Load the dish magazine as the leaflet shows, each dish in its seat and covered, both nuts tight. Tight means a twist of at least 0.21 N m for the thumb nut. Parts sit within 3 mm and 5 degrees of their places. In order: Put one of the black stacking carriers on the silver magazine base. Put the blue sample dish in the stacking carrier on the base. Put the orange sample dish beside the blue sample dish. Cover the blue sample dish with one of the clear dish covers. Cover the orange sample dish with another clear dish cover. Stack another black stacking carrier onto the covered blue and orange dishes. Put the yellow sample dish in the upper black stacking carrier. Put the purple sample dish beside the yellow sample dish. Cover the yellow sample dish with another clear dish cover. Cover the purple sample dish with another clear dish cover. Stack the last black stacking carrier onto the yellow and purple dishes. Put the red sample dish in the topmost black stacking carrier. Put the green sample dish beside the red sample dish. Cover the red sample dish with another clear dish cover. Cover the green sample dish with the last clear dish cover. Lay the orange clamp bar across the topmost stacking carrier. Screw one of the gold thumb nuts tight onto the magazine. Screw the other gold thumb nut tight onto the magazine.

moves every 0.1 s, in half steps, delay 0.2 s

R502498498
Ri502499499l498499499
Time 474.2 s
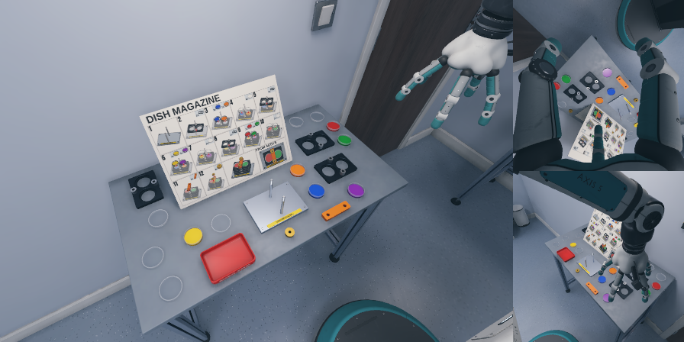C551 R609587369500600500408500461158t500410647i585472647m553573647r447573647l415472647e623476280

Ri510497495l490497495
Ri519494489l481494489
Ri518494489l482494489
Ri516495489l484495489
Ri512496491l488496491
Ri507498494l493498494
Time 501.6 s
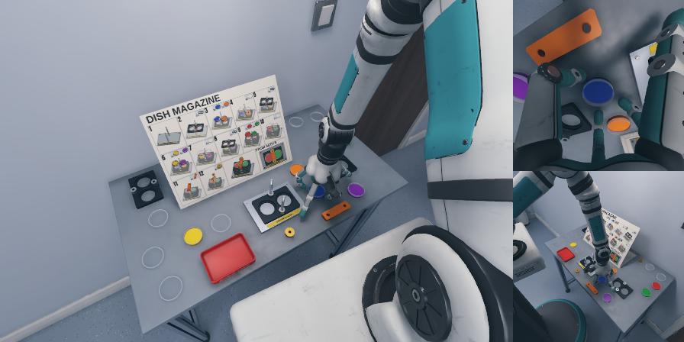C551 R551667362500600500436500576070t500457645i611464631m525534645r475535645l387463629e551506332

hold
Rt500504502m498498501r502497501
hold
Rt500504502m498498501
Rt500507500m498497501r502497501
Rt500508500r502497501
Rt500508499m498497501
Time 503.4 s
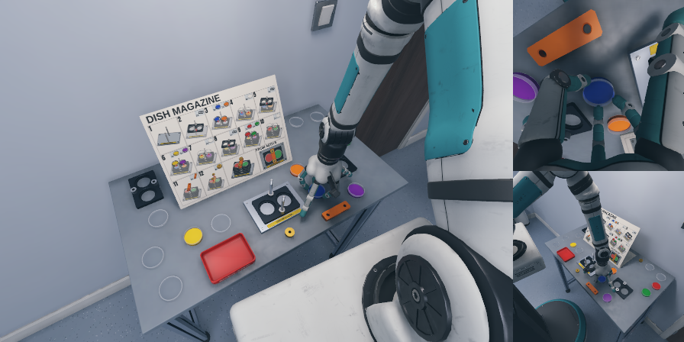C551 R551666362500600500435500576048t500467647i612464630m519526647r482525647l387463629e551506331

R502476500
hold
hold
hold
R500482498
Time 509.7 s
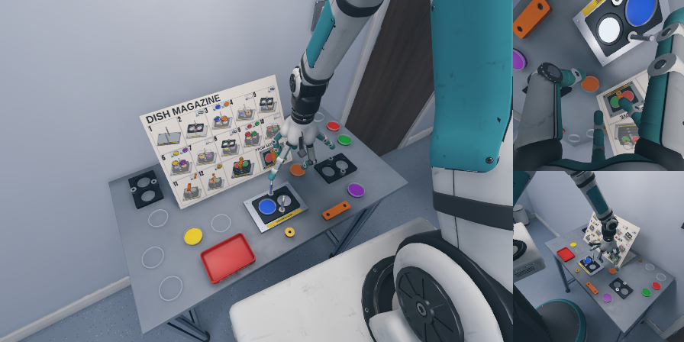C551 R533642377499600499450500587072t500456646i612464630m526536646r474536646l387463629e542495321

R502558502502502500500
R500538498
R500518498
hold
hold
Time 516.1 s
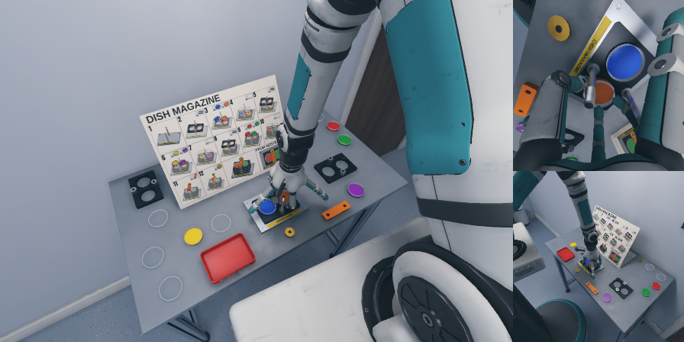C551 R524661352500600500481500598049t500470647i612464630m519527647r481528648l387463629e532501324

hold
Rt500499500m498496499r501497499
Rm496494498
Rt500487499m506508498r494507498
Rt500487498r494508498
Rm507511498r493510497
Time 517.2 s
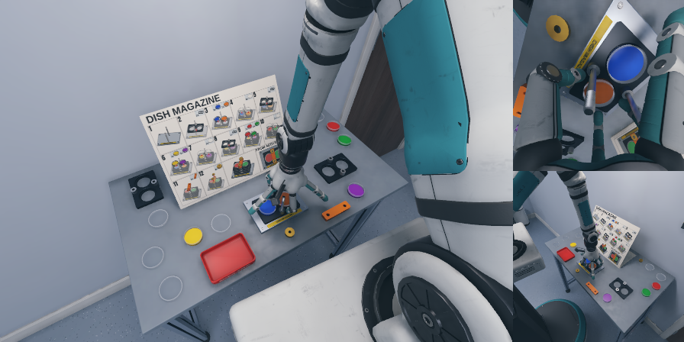C551 R524663352500600500481500598072t500456645i612464630m526536645r474536645l387463629e532502325

R502468498m500499500
R502444498
R500420500
R498398498
R489394493
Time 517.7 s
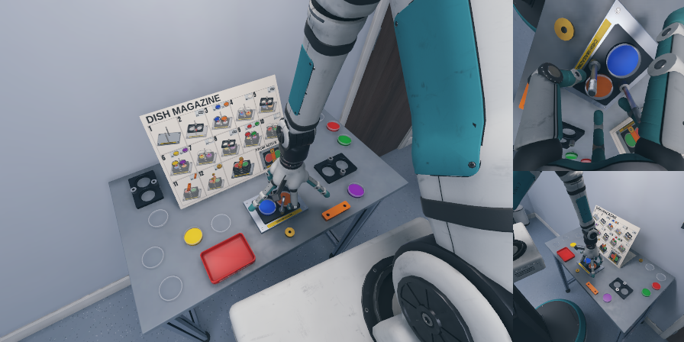C551 R524655352500600500480500598070t500457645i612464630m526535645r475535645l387463629e534496320

R455430475500496500500
R419476461500492500500
R400510454498492500500
R395526450498492500500
R395532450500490500500
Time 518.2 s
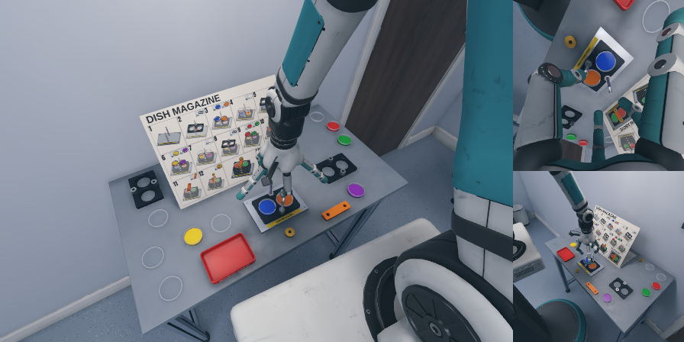C551 R514635347500600501478499597070t500457645i612464630m526535645r475535645l387463629e533483302

R395532450500490502500
R395532448498492502500
R397532448498492502500
R397534450500490502500
R395534450500490502500
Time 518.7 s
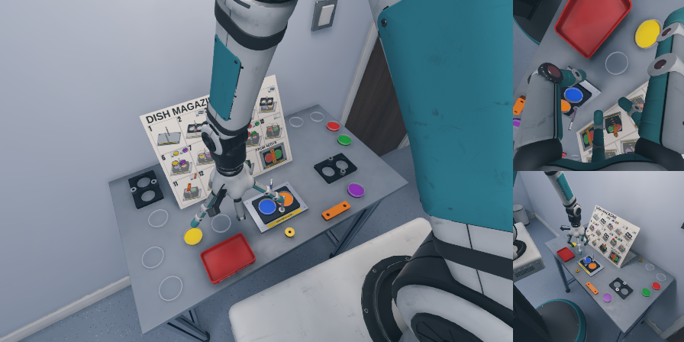C551 R484643334501600500470500595070t500457645i612464630m526535645r475535645l387463629e515489300

R395532448498492502500
R397532448498492502500
R397532450500492502500
R398532452500492502500
R408528457498492502500
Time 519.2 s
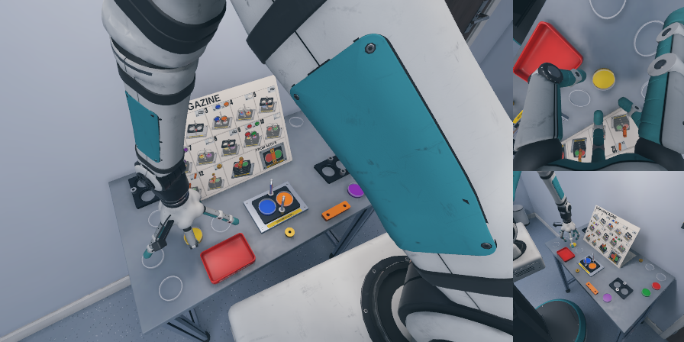C551 R458651321501600500463500593070t500457645i612464630m526535645r475535645l387463629e496499294

R423524463498492502500
R449518474
R472514483500498502500
R489508493
hold
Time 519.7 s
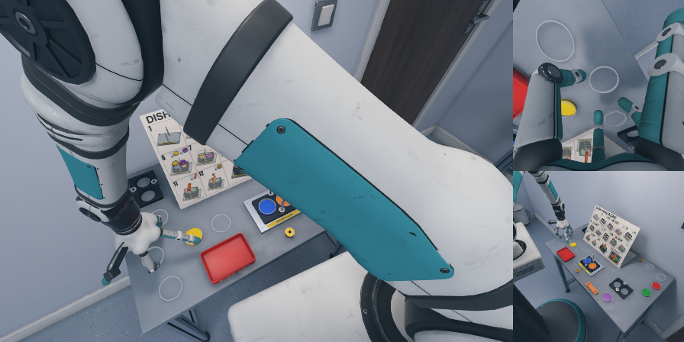C551 R432660309501600500456501590070t500457645i612464630m526535645r475535645l387463629e483511288

R502498500
hold
Rt500502498i501500499m498498498r501499498
R502500498t500502500m499499500r501499500
R502504498t500505499i499500500m497496499r503496499l502501502
R502506500t500502497i502499498m499498497r501498497l500500501
R502506500t500502499i502499498m498498499r501498499l501500501
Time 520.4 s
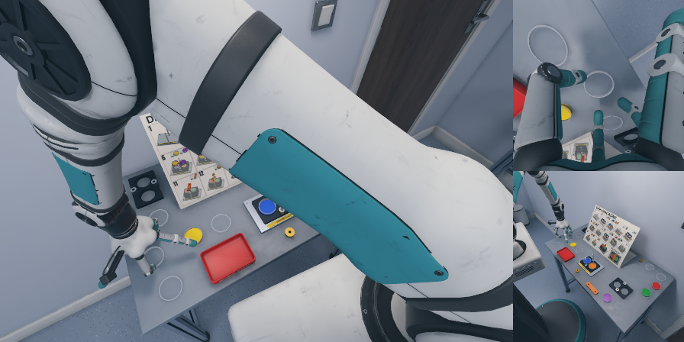C551 R430661308500600500456500590067t500458644i611464631m525534644r476534644l387463629e482513288

R502506500t500505498i500500499m497496498r502497498l505501504
R502508498t500499500i502499498m501501500r499501500l501500500
R502514498t500501499i501500499m499499499r501499499l499500499
R502520500t500496500i504499496m501502499r499502499l494498495
R502520500t500501500m500500499r501500500l495499495
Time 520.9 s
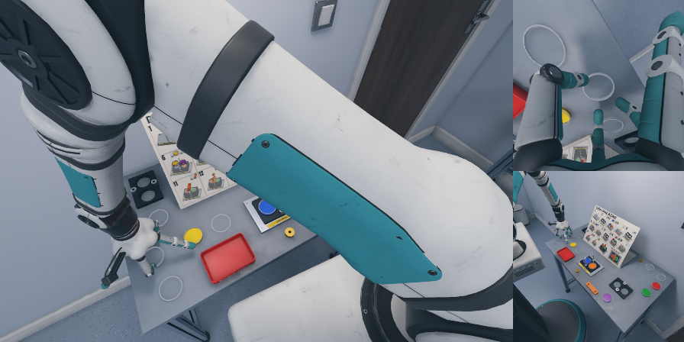C551 R430664308500600500456500590058t500464642i609465633m522530642r478530643l393465634e480514288

R502518500t500504499i500500499m498497499r502497499l499500499
R502510498t500499499i502499498m501501500r499501499l498499498
Rt500498499
Ri502499498
Ri504499496r499501500
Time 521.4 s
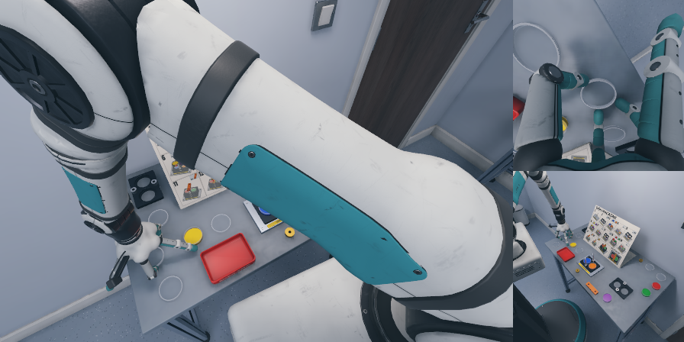C551 R430669308500600500456500590057t500464642i608465634m521530641r478530641l389464631e478518289

Rt500502498i504499496m499499498r501499498
R502502500t500505494m497496494r503495494
R502504500t500509492m495494492r505493492
Rt500509494m497496494r503496494
R502500500t500503499m500500499r500501500
Rt500498504i504499497m500500501r501499501
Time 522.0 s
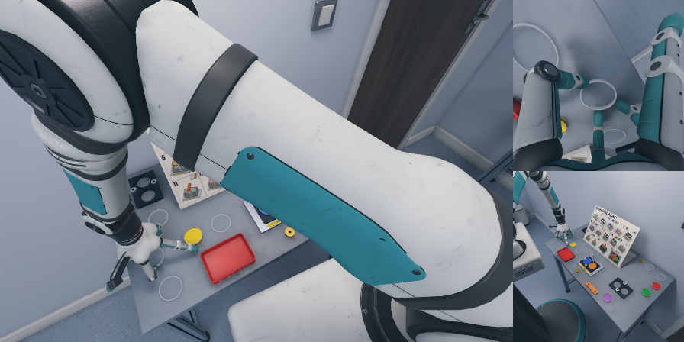C551 R430670308500600500456500590053t500466636i608465633m520528636r480528636l387463629e478519289

Rt500499503i501500499m498497500r502497500l503501503
Rt500498503i499500501m499498500l505502505
R504500500t500501499i497501503m498496497r503496496l505502505
Rt500503498i495502504m497496496r503495496l505502504
Rt500504497i496501503l504501503
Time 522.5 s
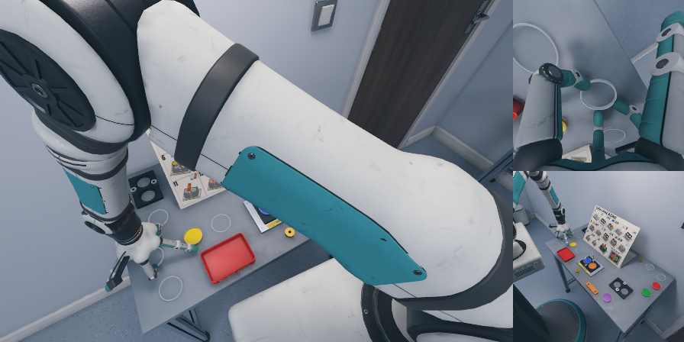C551 R430670308500600500456500590050t500467636i610465632m520527635r480527636l389464631e478519289

Rt500505497i496501503m496496497r504495496l503501503
Rt500506497i494502504l501500501
R502498498i494502504m496495497l501500500
Rt500507497i494502504r505494497l502501501
R502496500i493502504l503501502
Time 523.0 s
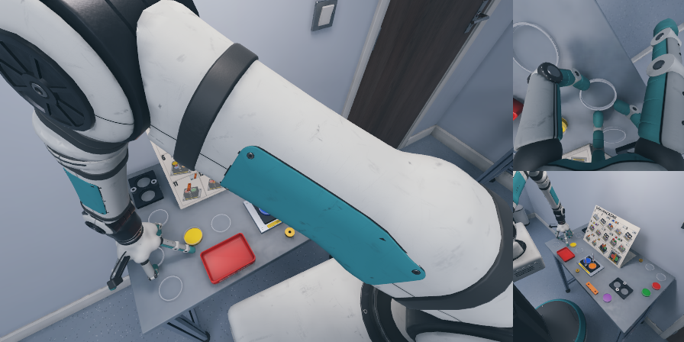C551 R430670308500600500456500590051t500467635i603466637m520526634r480527634l397466638e478519289

Ri493502504l506502504
hold
Ri495502503
R502496498
R502494498
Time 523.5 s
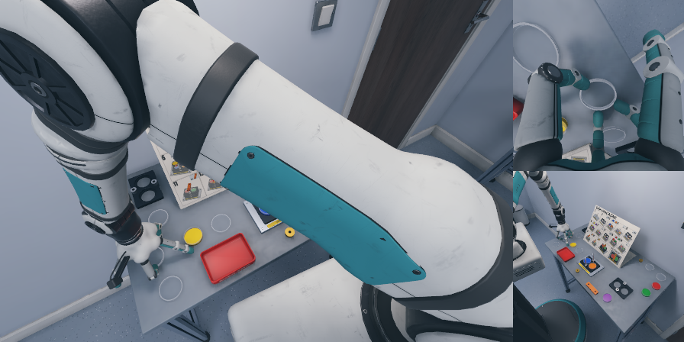C551 R430670308500600500456500590050t500466636i594469643m520526634r480527634l403468641e478519289

R502484500t500508496r504495497l502501501
R504474500
R504468500
R502468500l502501501
R502478500
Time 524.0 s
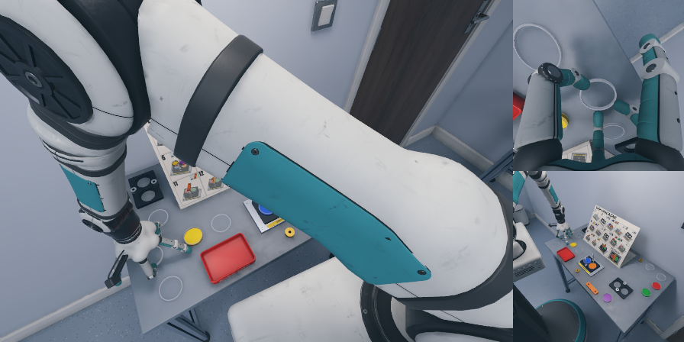C551 R430667308500600500456500590050t500466636i590471645m520526634r480527634l406469643e479516289

hold
hold
hold
Rt500507497i503499498r503496498l498499498
Ri504498497l497499498
Ri505498497l496498497
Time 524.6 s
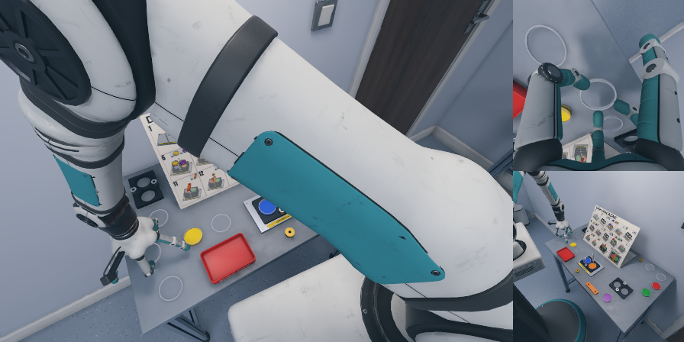C551 R430662308500600500456500590050t500466636i590471645m520526634r480527634l408470644e481513288

Ri506498497l494498497
Ri506498496l495498497
Rt500505497l495499497
Ri503499498
Ri505499497l498499498
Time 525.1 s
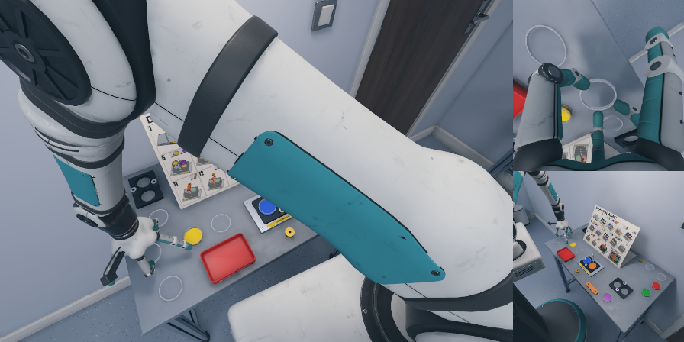C551 R430662308500600500456500590050t500467636i598468640m519526634r480527634l401468640e481513288

hold
hold
R517496506500496500500
R536492514500494500500
R561488525500494502500
R581486537500490502500
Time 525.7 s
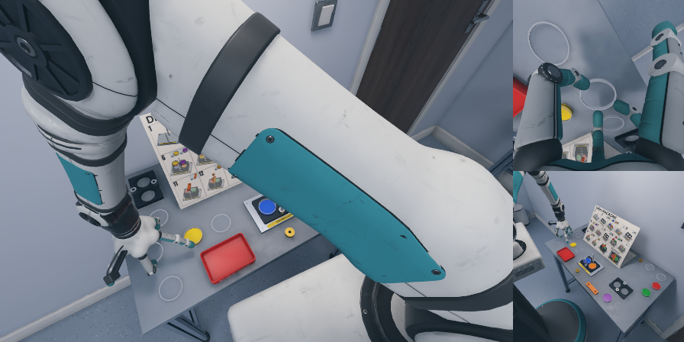C551 R431662309500600500454500589050t500466636i603467637m519526634r480526634l399467638e482513288

R596484543500488500500
R602484546500488498500
R604484546500488498500
R604484546500488500500
R606482546502486500500
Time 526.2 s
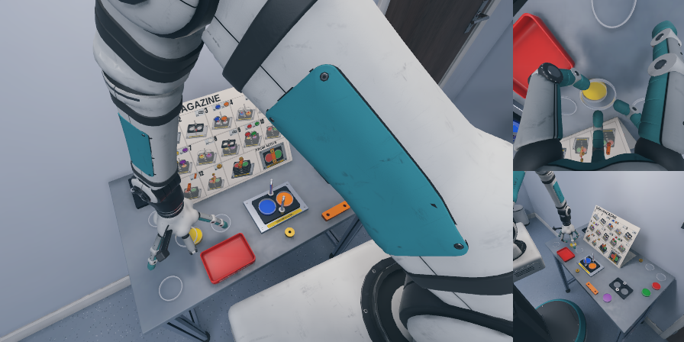C551 R453659319500600500446500584050t500466636i603467637m519526634r480526634l399467638e492504296

R606482546502486498500
R604484546500488498500
R604484548500488500500
R604484548502488500500
R604486544502488498500
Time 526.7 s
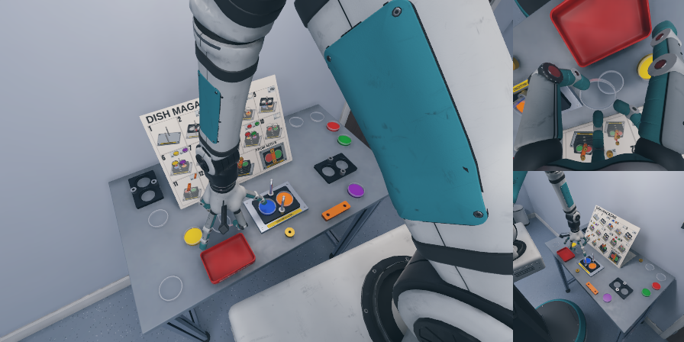C551 R485654333500600499435500576050t500466636i603467637m519526634r480526634l399467638e508497306

R594500541500488498500
R577516535500490498500
R545530521
R515532506
R504520500
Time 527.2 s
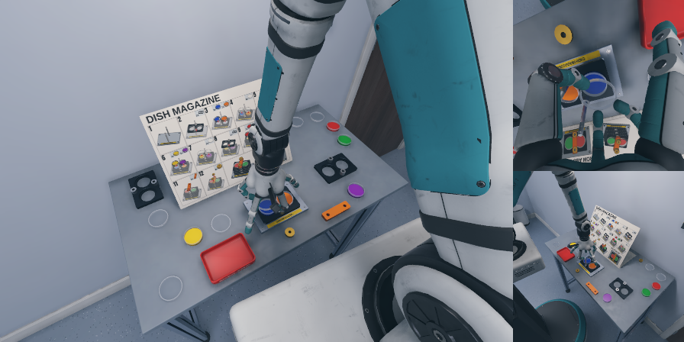C551 R509655344500600499428500569050t500466636i603467637m519526634r480526634l399467638e523495315

R502506498
hold
hold
R502506500
R502514500
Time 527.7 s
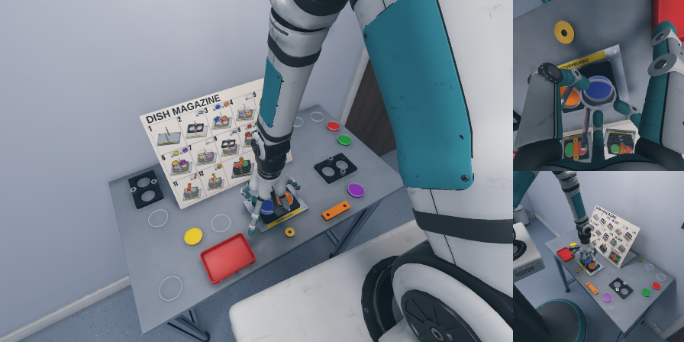C551 R510659345500600500428500569050t500466636i603467637m519526634r480526634l399467638e523499318

R502514500
R502512500
R502510500
R502508500
hold
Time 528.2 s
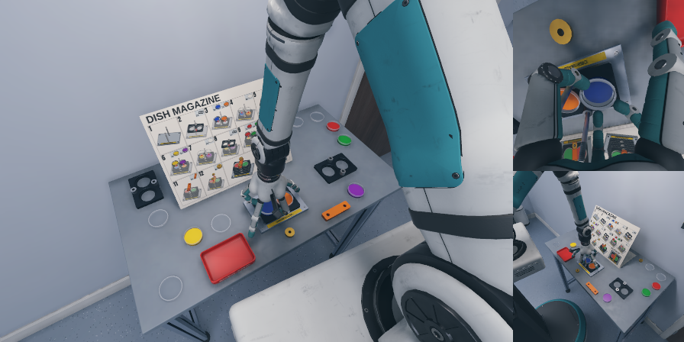C551 R510663345500600500428500569050t500466636i603467637m519526634r480526634l399467638e522501320

hold
R502500498
hold
Rt500504498i502499498m497496498r502497498l496499497
Rt500501499i501500500m499499499r501499499l499500499
Rt500500501i499500500m500500501r500500501l501500500
R502498500t500499501i499501501m501501501r500501501
Rt500498502m501501502r499501502l501500501
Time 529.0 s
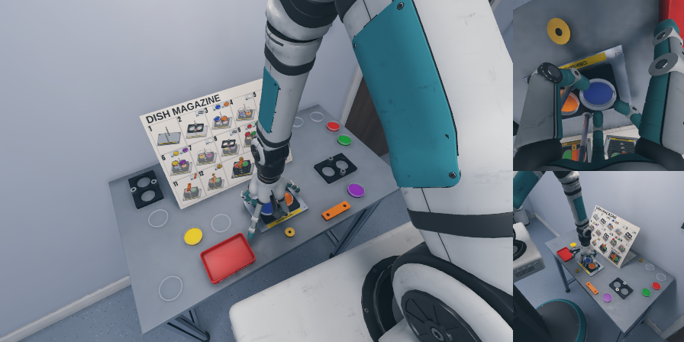C551 R509664345500600500428500569051t500466636i605466636m519526634r480526634l397466636e521502321

R502498500500502502500t500498502m501502502r499502502
R502496500t500495504m502503504r498503504
R502484498t500494505i503499498m503504506r497504506l497499498
R498474496t500496504i506497495l493498495
R473476489500508500500i507497494r499502503l491498494
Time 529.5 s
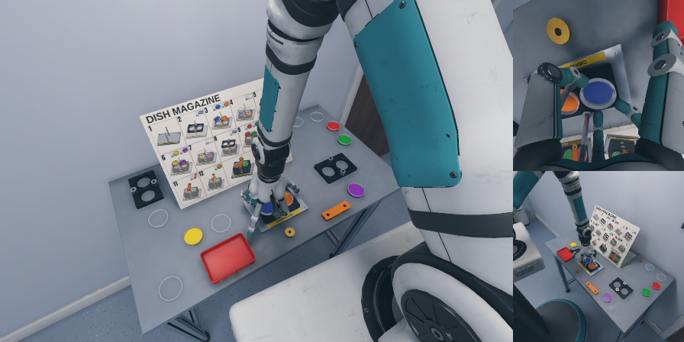C551 R509663345500600500428500570057t500463639i603467637m521529638r478529638l398467637e522502321

R441484477500514500500t500501500i506497495
R412492468500520500500i504498496l496499496
R395498462500524500500l498499498
R390500455500526500500i501500499
R393500448500528502500l496499496
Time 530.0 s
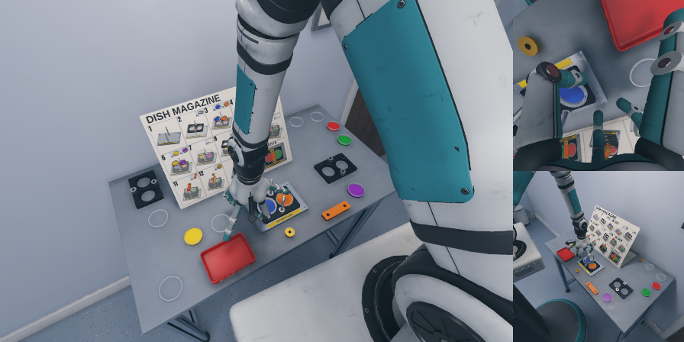C551 R494659340500600500437500578063t500461642i611464630m523532642r476532642l389464631e515499314

R400502435500528502500i501500499l497499497
R406502425500528502500
R417500413498528502500
R430500402498528502500
R439500395498526502500
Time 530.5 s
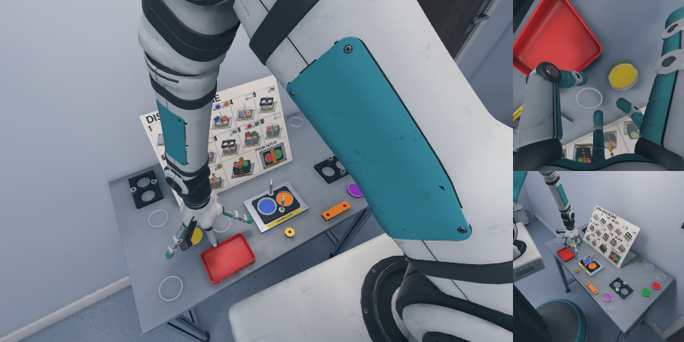C551 R465659323501600501460499592063t500461642i612464629m523532642r476532642l389464631e498502301

R447502394498526502500
R456502403498524500500
R464500416498520500500
R475502441500514502500
R486506465500508502500
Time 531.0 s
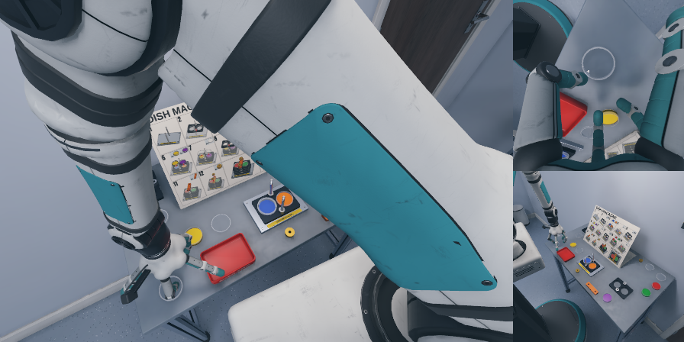C551 R451660297501600500481500598063t500461642i613463629m523532642r476532642l389464631e487503284

R496504484
hold
hold
hold
R502508500
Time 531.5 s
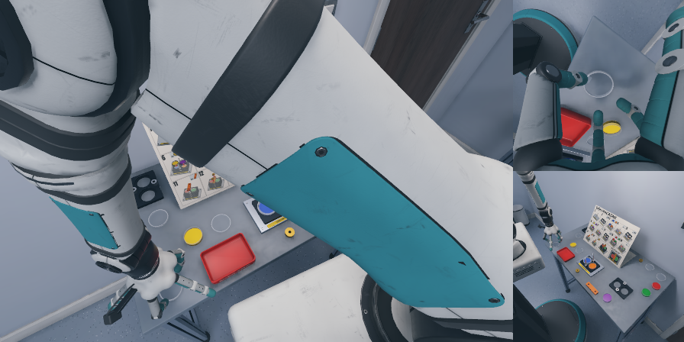C551 R446661288500600501489499599063t500461642i613463629m523532642r476532642l389464631e484504278

R502520500
R502528500
R502528500
R502524500
R502516500
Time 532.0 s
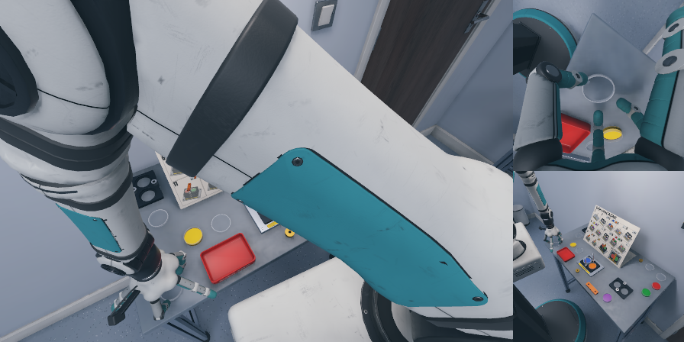C551 R446666288500600500489500599063t500461642i613463629m523532642r476532642l389464631e482507279

hold
hold
hold
R502502498t500503495m498498496r502497496
R502506500t500507491m496495492r504494492
R502504500t500510492m494493492r506492492
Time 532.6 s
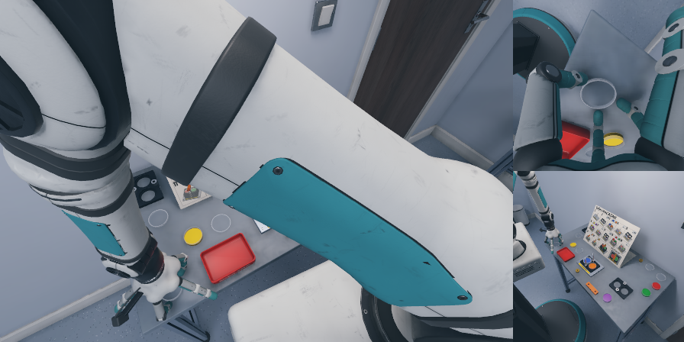C551 R446669289500600500489500599063t500461642i613463629m523532642r476532642l389464631e480510279

Rt500507498m500500501r500500501
Rt500500504i498501502m500500503r500500503l500500499
Rt500498504i496501503l502501502
R502502500t500499501i495501504m498497498r502497498l503501502
R502502500t500501499i496501504m498497497r503497497l502500501
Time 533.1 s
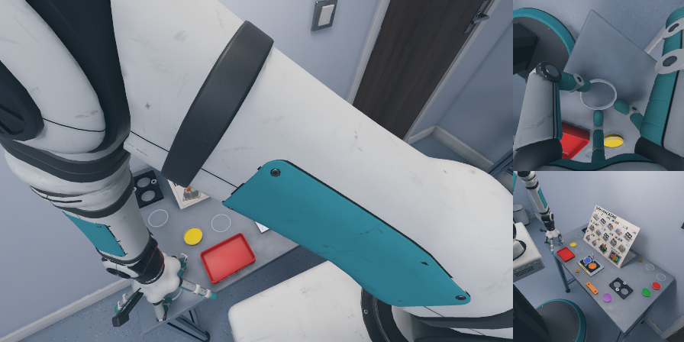C551 R446670288500600500489500599051t500469635i613464629m520528637r479528637l389464631e480511279

Ri497501503r502497497l501500501
Ri496502503r501499499
R502500500t500501499i495502504r502498499
Ri495502504
R502498500t500502498m499498498r502498498
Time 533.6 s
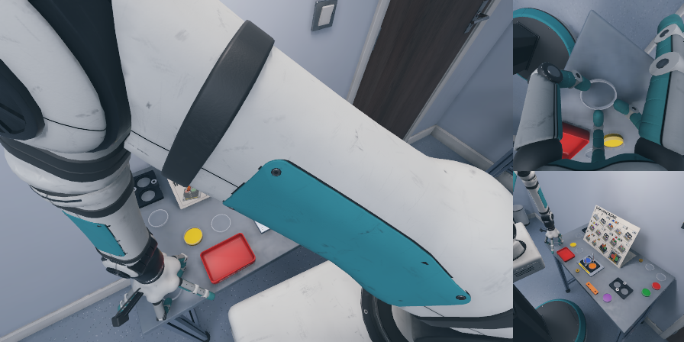C551 R446670289500600500488500599050t500468636i606465634m519527636r480527636l395466636e480511279

hold
hold
Rt500504498i498500501m497497498r502497498l501501501
R504496500t500505498i497501502l502501502
Rt500505497i496501502m497496497r503496497l503501502
Rt500506497i495502503r504495497l503501503
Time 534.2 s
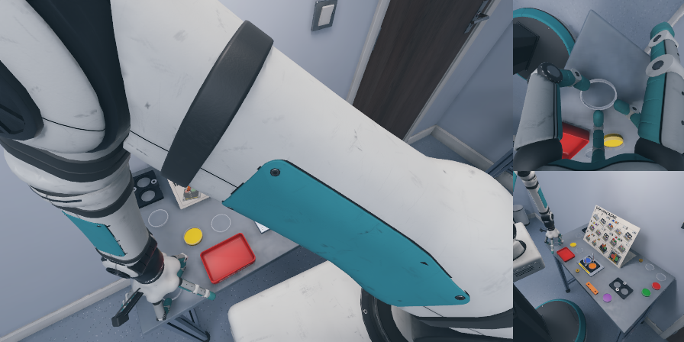C551 R446670289500600500489500599051t500467635i601467638m520527635r480527635l393465635e480511279

R502494498t500507496i495502503m496495497l503501502
R502484498i494502503r504494497l504501503
R502474500
R502468500i495501502
R502468500
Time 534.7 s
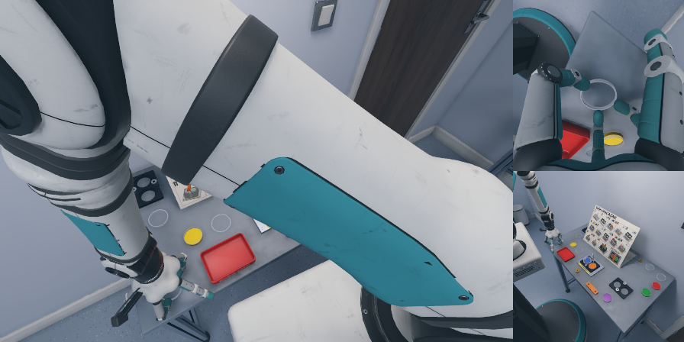C551 R446668288500600500489500599051t500467635i595469642m519527635r480527635l399467639e481509279

R502480500
hold
R502498500
hold
Ri506498497l498499498
hold
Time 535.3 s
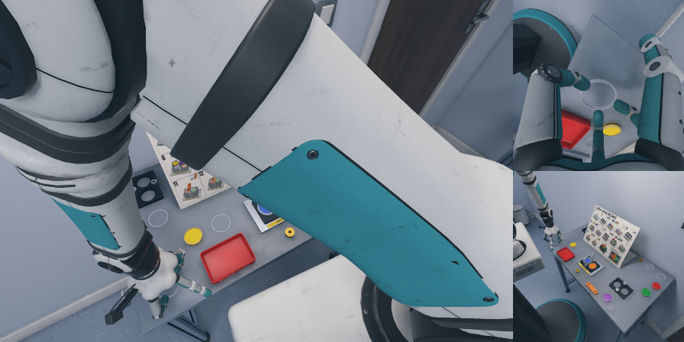C551 R446662289500600500489500599051t500467635i590470644m519527635r480527635l401468640e484505278

Ri507498496
Ri506498496l497499498
Ri506498496l497499498
Ri506498496
Ri506498496l497499498
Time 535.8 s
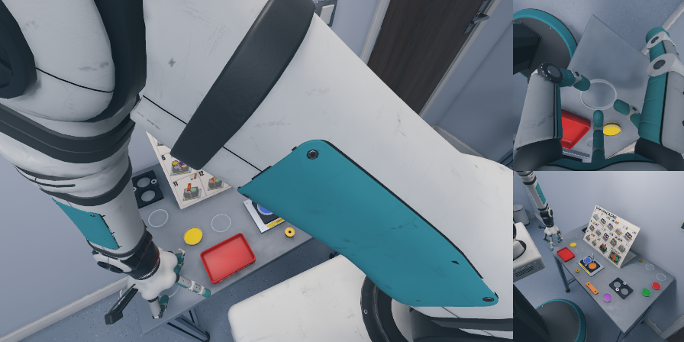C551 R446662289500600500489500599051t500467635i598468640m519527635r480527635l402468641e484505278

Ri506498496
hold
hold
R513494507
R528488519
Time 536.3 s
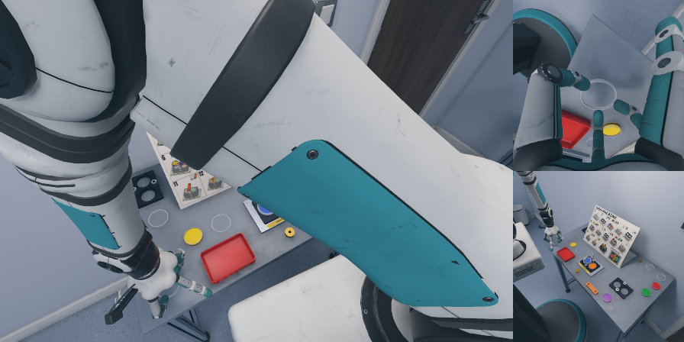C551 R446662289500600500489500599051t500467635i606465635m519527635r480527635l399467639e484505278

R546480535
R560474549500498500500
R571470558
R578468563500498500500
R582468565
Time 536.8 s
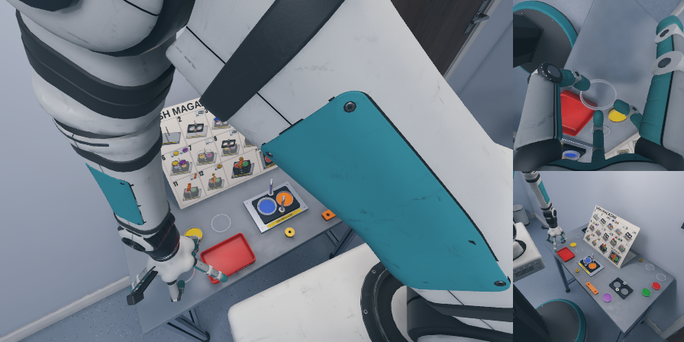C551 R457658298500600500487500599051t500467635i606465634m519527635r480527635l399467639e489500283

R582466565500498500500
R582466563
R582468563502498498500
R580468565
R580466565500498498500
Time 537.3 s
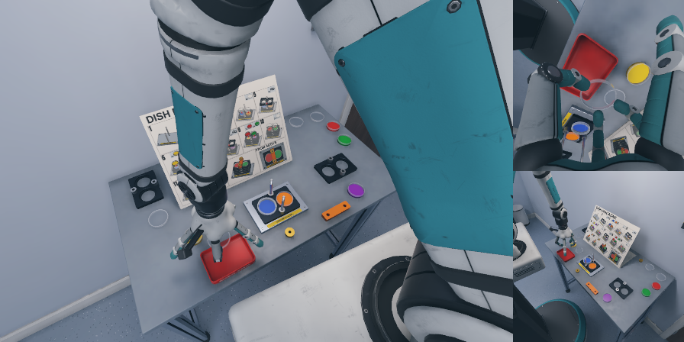C551 R479649315499600499486500599051t500467635i606465634m519527635r480527635l399467639e506491294

R582466565
R582468565502498500500
R582468565
R580468565502498498500
R581476567
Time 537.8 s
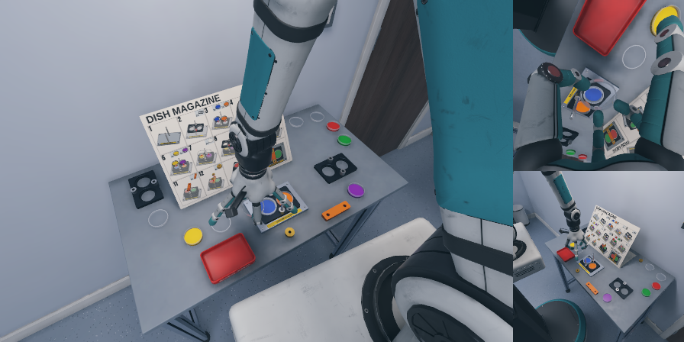C551 R501641333499600500484500599051t500467635i606465634m519527635r480527635l399467639e523485300

R580490565500498498500
R569528554
R551566540
R527584523
R509584507
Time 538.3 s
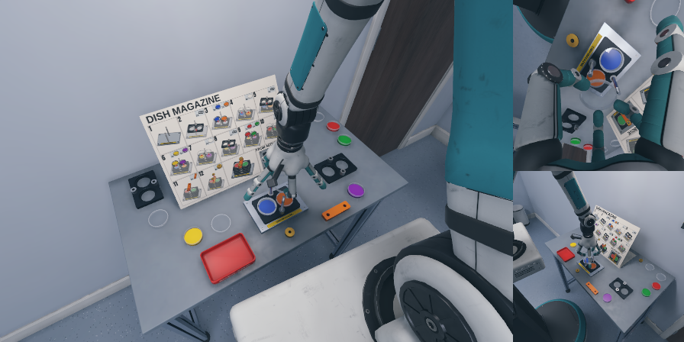C551 R522641350499600499482501598051t500467635i606465634m519527635r480527635l399467639e536485307

R502564500
R500540498502498500500
R500518498
R502506498
hold
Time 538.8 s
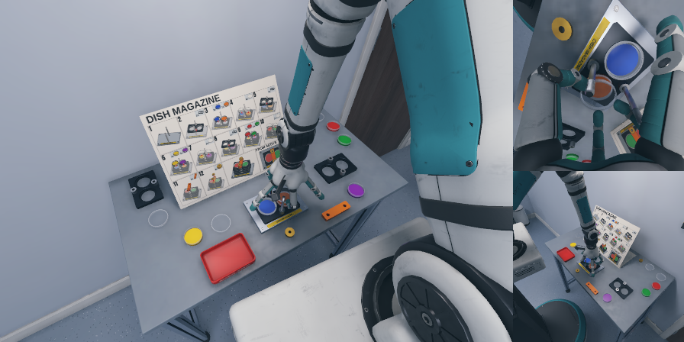C551 R524659352500600499482500598051t500467635i606465634m519527635r480527635l399467639e533498322

hold
R502506500
R502514500
R500514500
R502510500
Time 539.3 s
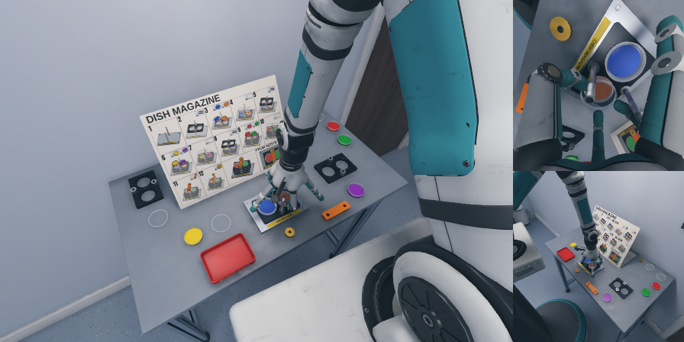C551 R524660352500600500481500598051t500467635i606465634m519527635r480527635l399467639e533500323

R502510498
R502510498
hold
hold
hold
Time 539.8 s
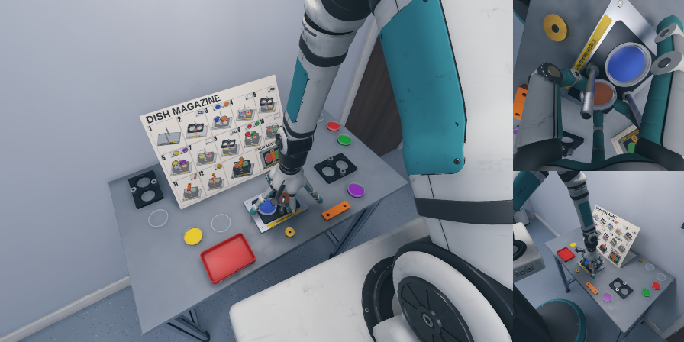C551 R524664352500600500482500598051t500467635i606465634m519527635r480527635l399467639e532503325

Rt500504498i501500499m498497499r502497499l499500499
Rt500499500i499500500m500499500r500499500l499500500
Rt500499501i499500500m500500501r500500501
Rt500499502i500500501m501501502r499501502l499500499
R502498500500498500500t500498502i501500500m501502502r499502502
R502494500t500499502m501502503r499502503
R502486500t500495505i500500499m503505506r497505506l499499499
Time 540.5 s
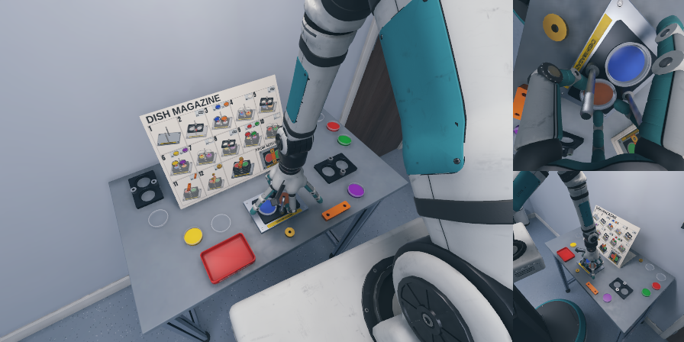C551 R524664352500600500481500598052t500466636i607465634m520527636r479527637l399467639e532503326

R508476501t500492509i504499497m505507510r495507509l493498495
R528476517500496500500t500490508i505499496m507509508r494509507l491497493
R551480538500490500500t500489504i505499496m507509504r494509504l492497493
R573490556500486500500t500489501m507509501r494509501l495498495
R588496566500484500500t500487500i502499498m507509500r493510500l497499497
